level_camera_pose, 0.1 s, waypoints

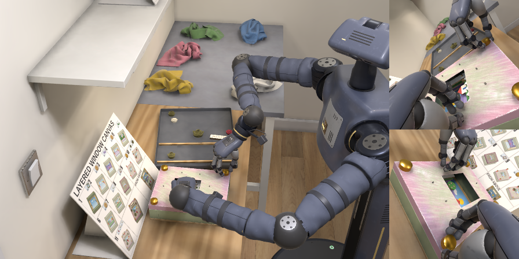R 90 1078 1243, -1 100 0, -92 -1 -38, 21, tips 15 27 125, 24 63 126, 6 63 126, -10 43 56, -22 42 51. L -35 1080 1099, 0 96 26, -2 26 -96, 3, tips 15 -38 123, 24 -56 125, 6 -56 125, -10 -40 67, -22 -39 60. Base. Camera 1165, -1 59 81, 100 2 0
R523769561499600500408499462021t500500500i500500500m500500500r500500500l500500500 L491770525500596526498526404003t500500500i500500500m500500500r500500500l500500500 B500500500

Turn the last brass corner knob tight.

R522770561500600500422500438029t500496500i500503499m500505500 L492773524500597526498526403022t498519504
